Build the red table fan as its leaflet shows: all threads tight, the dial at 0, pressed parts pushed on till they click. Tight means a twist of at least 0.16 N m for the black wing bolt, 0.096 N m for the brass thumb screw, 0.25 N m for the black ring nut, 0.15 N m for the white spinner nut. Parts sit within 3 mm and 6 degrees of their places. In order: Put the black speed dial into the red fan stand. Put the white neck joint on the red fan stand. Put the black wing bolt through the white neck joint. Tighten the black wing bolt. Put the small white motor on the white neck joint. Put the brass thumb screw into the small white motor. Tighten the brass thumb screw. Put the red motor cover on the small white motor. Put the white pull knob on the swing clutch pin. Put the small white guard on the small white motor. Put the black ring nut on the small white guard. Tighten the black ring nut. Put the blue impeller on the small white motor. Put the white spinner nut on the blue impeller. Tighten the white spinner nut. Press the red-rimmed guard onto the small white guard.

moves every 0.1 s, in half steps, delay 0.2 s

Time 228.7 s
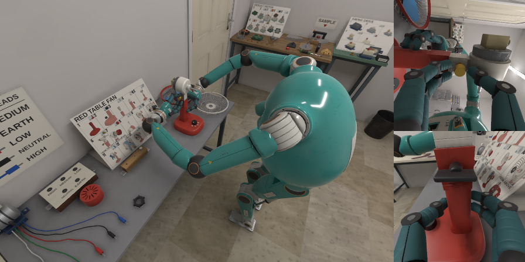C545 R487674461450527417414500552033t500475645i512525646m488525646e580620516 L481648450550499586469406517027t500523645i512479646m488479647e506656348

L498502501444500400500
L497502500444500400500
L497502500444500400500
L500502500444500400500
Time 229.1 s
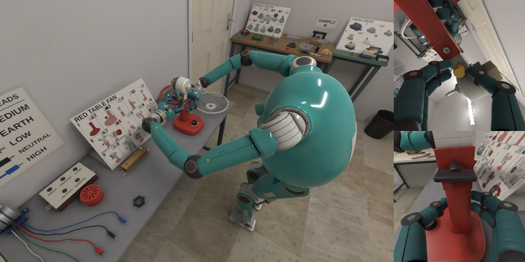C545 R487674461450527417414500552033t500475645i512525646m488525646e580620516 L481648450550499586422457545027t500522645i512479646m488479647e503651345

L500502500442500401500
L500502500443500403500
L502502499445500401500
L502502499444500400500
